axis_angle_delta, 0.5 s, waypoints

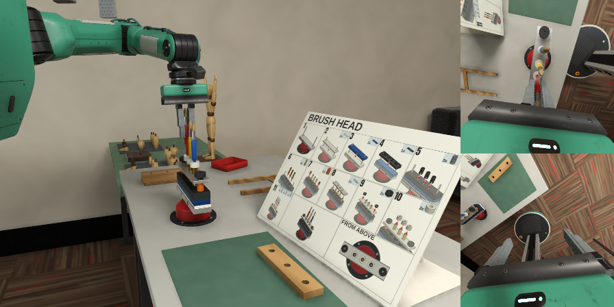R 397 -152 453, 0 0 -100, 0 -100 0, 110. L 429 319 213, 4 -9 -99, -93 -38 0, 12. Base. Camera 574 -591 381, -4 97 -24, 100 4 -1

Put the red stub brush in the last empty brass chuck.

right position: -0.2 0.0 0.0
left position: 0.0 -0.2 -0.2; rotation: 0.94 0.34 0.04 3.4; gripper: 0.0
base: 0.0 0.0 0.0
